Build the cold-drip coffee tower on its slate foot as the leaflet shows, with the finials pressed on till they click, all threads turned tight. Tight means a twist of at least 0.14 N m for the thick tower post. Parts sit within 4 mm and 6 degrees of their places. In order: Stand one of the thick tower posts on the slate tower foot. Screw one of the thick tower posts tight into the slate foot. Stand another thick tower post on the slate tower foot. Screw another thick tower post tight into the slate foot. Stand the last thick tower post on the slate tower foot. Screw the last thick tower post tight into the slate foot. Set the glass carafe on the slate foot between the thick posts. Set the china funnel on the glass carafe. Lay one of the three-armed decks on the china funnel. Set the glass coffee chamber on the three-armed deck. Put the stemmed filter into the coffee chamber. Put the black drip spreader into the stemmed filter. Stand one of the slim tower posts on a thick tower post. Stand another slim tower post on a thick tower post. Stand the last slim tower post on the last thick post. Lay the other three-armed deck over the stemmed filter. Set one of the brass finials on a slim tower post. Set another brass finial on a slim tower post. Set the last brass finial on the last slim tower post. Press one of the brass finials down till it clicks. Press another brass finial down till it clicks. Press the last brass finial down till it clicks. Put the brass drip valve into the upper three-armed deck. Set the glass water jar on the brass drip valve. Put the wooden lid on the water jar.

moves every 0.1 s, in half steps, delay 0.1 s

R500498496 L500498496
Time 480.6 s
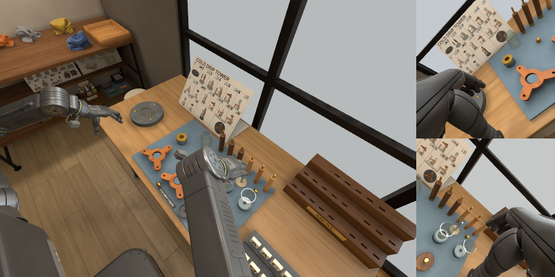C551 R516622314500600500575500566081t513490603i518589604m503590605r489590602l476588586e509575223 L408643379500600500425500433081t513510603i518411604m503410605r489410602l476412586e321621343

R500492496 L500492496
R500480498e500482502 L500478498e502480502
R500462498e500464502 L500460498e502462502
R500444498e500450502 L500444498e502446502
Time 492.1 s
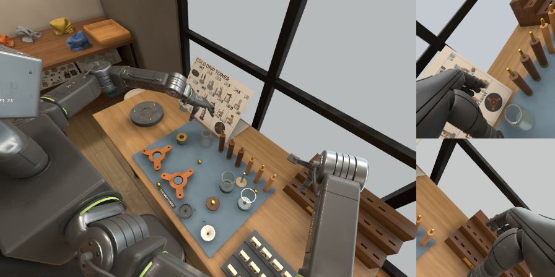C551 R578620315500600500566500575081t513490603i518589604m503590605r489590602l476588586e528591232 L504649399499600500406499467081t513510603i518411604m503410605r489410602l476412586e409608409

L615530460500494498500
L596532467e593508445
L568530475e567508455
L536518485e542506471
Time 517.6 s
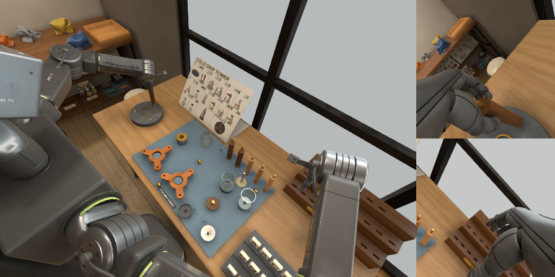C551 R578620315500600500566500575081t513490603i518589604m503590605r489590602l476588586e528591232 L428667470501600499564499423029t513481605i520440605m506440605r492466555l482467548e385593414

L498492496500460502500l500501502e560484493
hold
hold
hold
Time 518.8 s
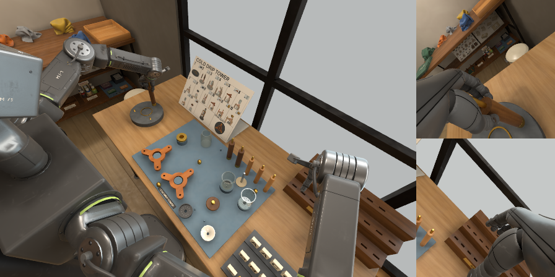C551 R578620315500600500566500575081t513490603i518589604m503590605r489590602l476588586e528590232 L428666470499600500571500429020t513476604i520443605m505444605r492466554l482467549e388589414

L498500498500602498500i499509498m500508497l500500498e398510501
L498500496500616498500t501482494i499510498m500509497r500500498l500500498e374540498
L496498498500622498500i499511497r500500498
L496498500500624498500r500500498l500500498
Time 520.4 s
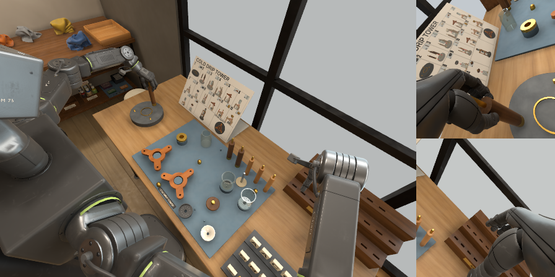C551 R578620315500600500566500575081t513490603i518589604m503590605r489590602l476588586e528591232 L427666470500600501403500523018t514475604i520444605m505445605r491465547l482465543e372608414

hold
hold
hold
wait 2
L500498496t499483494r500499499
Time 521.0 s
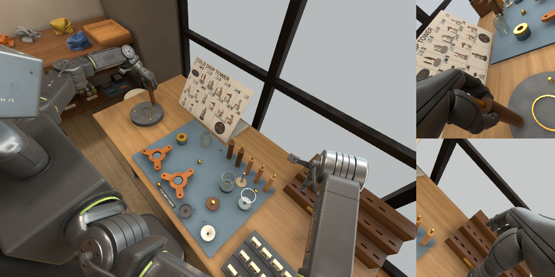C551 R578620315500600500566500575081t513490603i518589604m503590605r489590602l476588586e528591232 L427666470499600500403499525018t514475604i520444605m505445605r491465547l482465543e373608414

hold
hold
L500496496
hold
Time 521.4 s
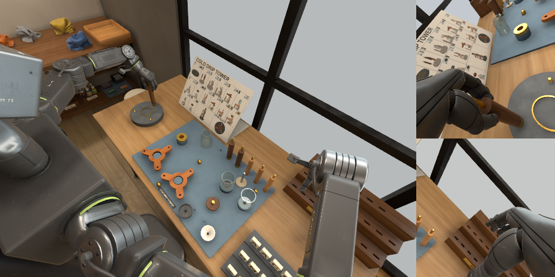C551 R578620315500600500566500575081t513490603i518589604m503590605r489590602l476588586e528591232 L427666470499600500403499525018t512476604i520445605m505445605r491464547l482465542e373608414

hold
L500498496500496500500t501486496i499507498m500506498
L500498496500490500500t500495499i499502499m500502499e492490498
L500496496500476500500t500501500i500499500m500499500
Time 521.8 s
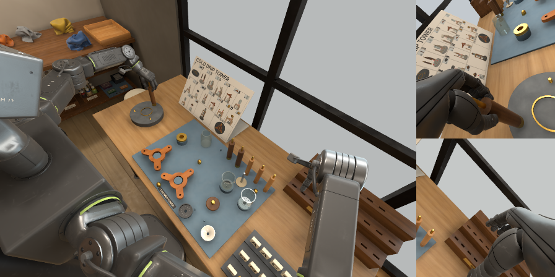C551 R578619315500600500566500575081t513490603i518589604m503590605r489590602l476588586e528591232 L427666470499600500403499523019t512477604i520445605m505445605r491464547l482465542e372608414

L498498496500458500500t500501500i500498500m500498500
L498498496502426500500t501501500i500498500m500498500
L496498498502400500500t501501500i500497500m500497500
Re502498506 L498498496502388498500t501502500e432460483
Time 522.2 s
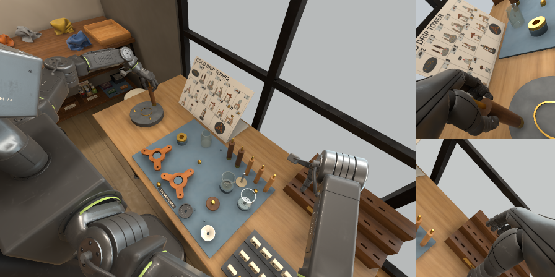C551 R578620315500600500566500575081t513490603i518589604m503590605r489590602l476588586e528590232 L427666470498600500400498493024t512479604i520443605m505442605r491464547l482465542e361604412

L500498496502390496500
L502498494502394496500
L502498494500396498500r500500501l500500501e492490498
L502496496502392498500t500501500r500501503l500501503
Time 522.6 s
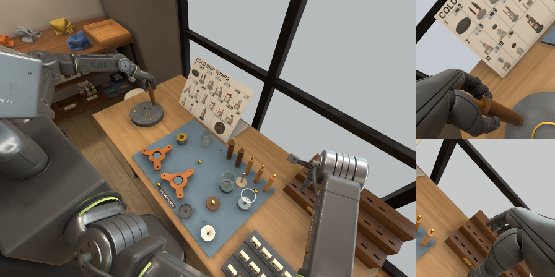C551 R578620315500600500566500575081t513490603i518589604m503590605r489590602l476588586e528590232 L427666469498600499426498433027t512480604i520441605m505440605r491464547l482465542e355598410

L500496500502382498500r500501503
L500496502504374498500r500501503l500500502
L500498502504370500500l500500501e580496521
L500498500504370502500
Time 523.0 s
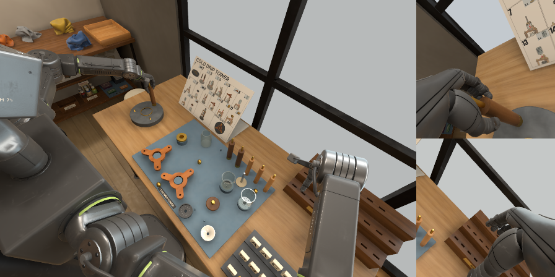C551 R578620315500600500566500575081t513490603i518589604m503590605r489590602l476588586e528590232 L428666469500600499486499401028t512481604i520441605m505440605r492465550l481465545e362599412

L500498500502370502500r500500501l501501501e620480518
L500500498500372504500r500500502l501501502e640466510
L498498498500382504500i500499500l501501502e648448498
L498494498500400504500m501500500r500500502l500501502e636456488
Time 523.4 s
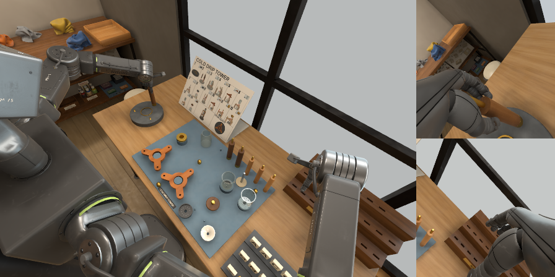C551 R578620315500600500566500575081t513490603i518589604m503590605r489590602l476588586e528590232 L428667470501600499559499419028t512481604i520441605m505440605r492465552l482466547e383594414

L498490500502434502500r500500502l500501502
hold
L498496498
Lr500500501l500500501
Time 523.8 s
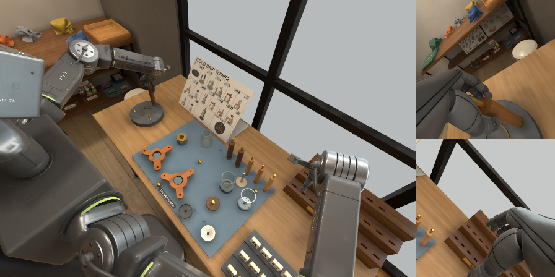C551 R578620315500600500566500575081t513490603i518589604m503590605r489590602l476588586e528590232 L428666470500600501584500446028t512481604i520440605m506440605r492465554l482468549e393590413

hold
Lr500501501
hold
hold
L496500500
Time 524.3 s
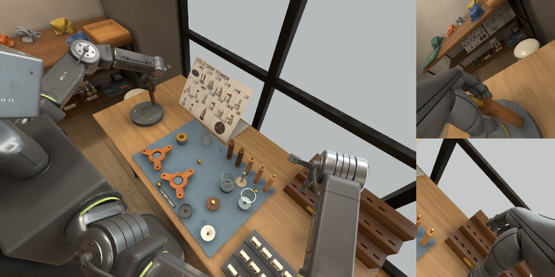C551 R578620315500600500566500575081t513490603i518589604m503590605r489590602l476588586e528590232 L428666470499600500584501446028t512481604i520440605m506440605r492466555l482468550e394590413

hold
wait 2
Lt500497500i500502500m500503500
L498500498500502500500t500495500i500504500m500504500e508496498
L498500498500506500500m500505500
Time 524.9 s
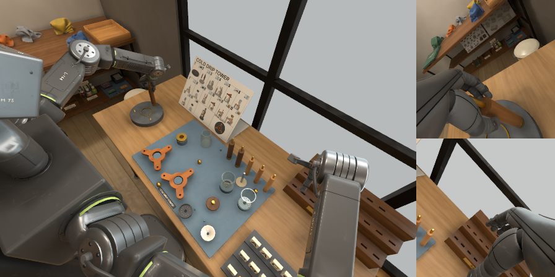C551 R578620315500600500566500575081t513490603i518589604m503590605r489590602l476588586e528590232 L428666470499600500584501446026t512480604i520441605m506442605r492466555l482468550e394590413

L498498498500512500500t500496500i500504500m499500500
L498498498500528500500t501500500i499500500m500501500
L498498498500548500500t501493498i499503499m500504498r500500499l501500499
L496500498498578500500t501486495i499507498m500508497r500500497l501500498e426492505
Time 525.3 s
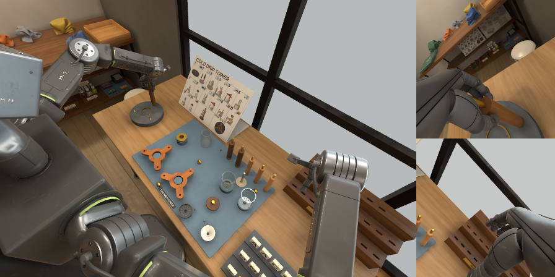C551 R578620315500600500566500575081t513490603i518589604m503590605r489590602l476588586e528590232 L428666470499600500575501434021t513477604i520443605m505443605r492466555l482468550e391588413

L496500496498604498500t500485495e386514506
L498500496498620498500i499507498m500508497l501500498e364542502
L496498498500626498500t500485495i499508498m500509497r500500498l501500498e362552492
L496498500500626498500t500483494i499510497m500510496r500500498
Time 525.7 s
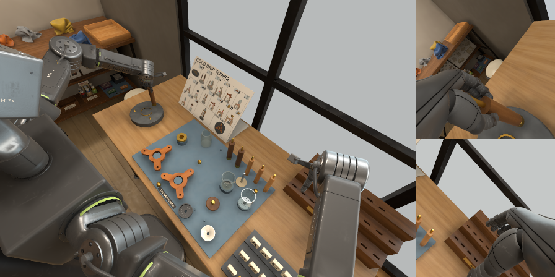C551 R578619315500600500566500575081t513490603i518589604m503590605r489590602l476588586e528590232 L428666470499600499518499402019t513475604i520443605m505443605r492466552l483468547e370592413

L496498500500626498500r500500498l500500498
L498498498500624498500i499509498r500500498l500500498
L498498498500620498500m499510497r500500498
L496498500500614498500
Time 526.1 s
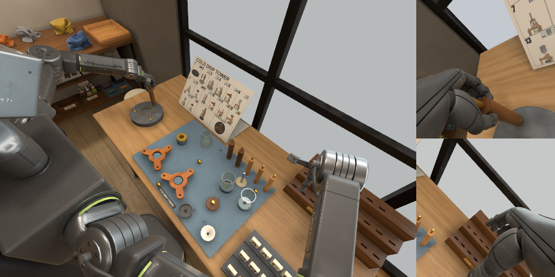C551 R578620315500600500566500575081t513490603i518589604m503590605r489590602l476588586e528590232 L428666469498600499454498411019t512475604i520444605m506443605r492467550l483467545e357596410

L496498500500608498500
L498498502500610498500t502483494r500499498l500499499
L498498502500616496500
L500498500498618496500
